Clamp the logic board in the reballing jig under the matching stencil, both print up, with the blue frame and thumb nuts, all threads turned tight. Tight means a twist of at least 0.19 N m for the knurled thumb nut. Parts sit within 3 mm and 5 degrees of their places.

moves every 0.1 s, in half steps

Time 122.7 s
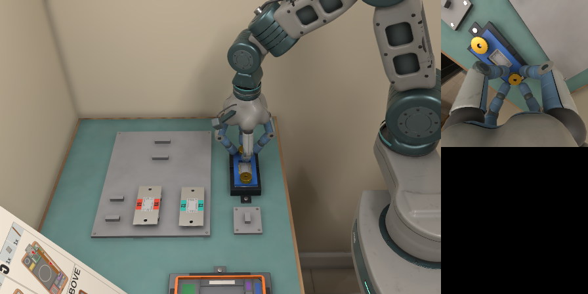C543 R516678444500600500483500599035t500473657i527500657m500527657r474500657e567565425

R498500501500384500500
R500500500500386500500
R500498500500386500500
R499498498500386500500
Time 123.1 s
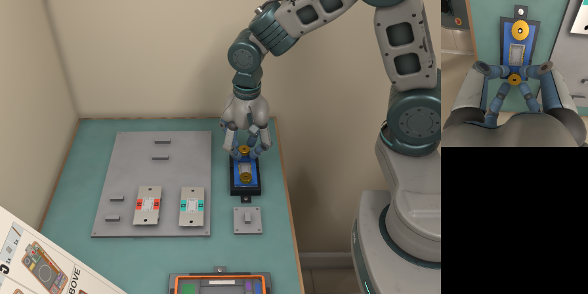C543 R516678444500600500416500555035t500473657i527500658m500527657r474500657e568566426

R499500498500384500500
R500500500500384500500e504508503
R501500502500386500500
R502500499500386500500
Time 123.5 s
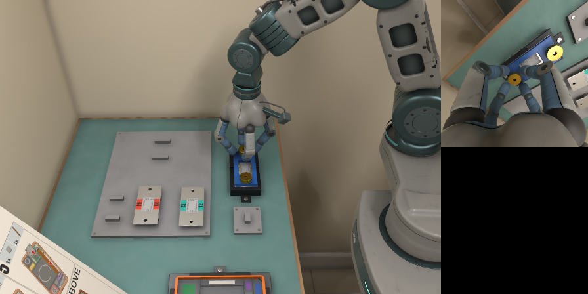C543 R516678444500600500403500476035t500473657i527500658m500527657r474500657e568566426

R499500498500386500500
R499500498500384500500
R500498500500384500500
R500498500500386500500
